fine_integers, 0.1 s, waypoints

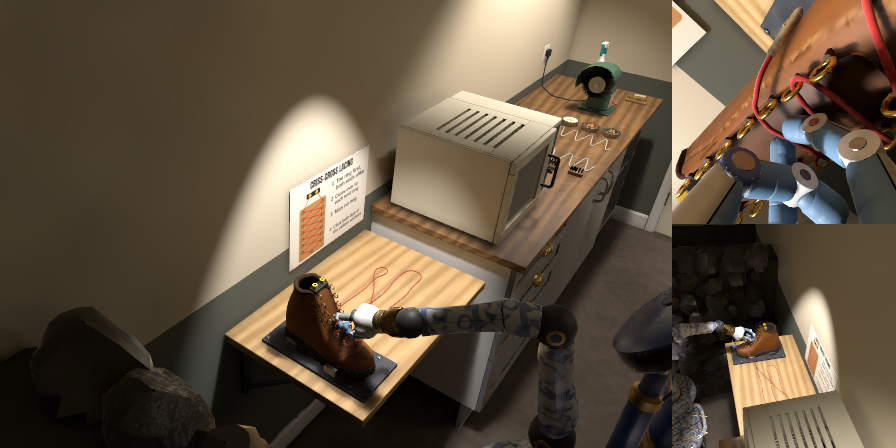R 651 36 943, 84 -18 -51, 5 97 -26, 14, tips 0 28 100, 8 3 147, -8 4 147. Base. Camera 121 1125 2038, 38 -75 -54, -87 -48 5
65052,3626,94318,-944,21208,-3080,1388,0,2771,9965,794,306,14663,-781,361,14653,0,0,0

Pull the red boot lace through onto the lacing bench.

64733,3666,94501,-944,21209,-3081,968,0,2694,9848,505,295,14463,-474,268,14531,-10,32,-1
